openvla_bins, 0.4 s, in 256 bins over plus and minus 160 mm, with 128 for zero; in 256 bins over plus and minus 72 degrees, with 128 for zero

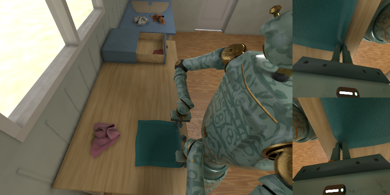R 197 171 895, -4 64 76, -100 -7 1, 8. L 194 349 750, -4 63 77, 100 6 0, 9. Base. Camera 813, 2 -63 -77

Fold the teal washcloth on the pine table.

124 127 128 129 129 128 8 124 127 127 128 128 128 11 128 128 128
